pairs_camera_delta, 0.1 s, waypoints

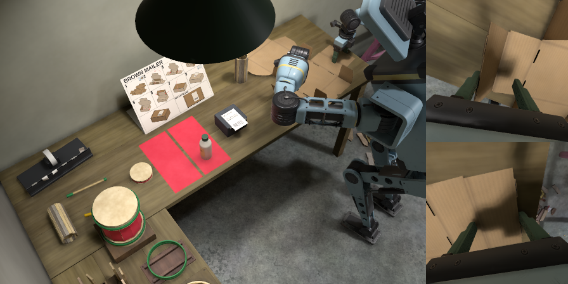R 607 -414 2168, 1 61 80, 68 -58 44, 85. L 339 -216 1955, 0 60 80, 67 -60 44, 65. Base. Camera 1531, -3 -59 -81

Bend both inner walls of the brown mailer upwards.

R: position x=+0 y=+1 z=+2 rotation rx=-0.3 ry=-0.1 rz=+0.1 grip=-1 | L: position x=+0 y=+4 z=+5 rotation rx=+0.1 ry=+0.1 rz=-0.1 grip=-40 | base forward=+0 left=+0 turn_left=+0.0
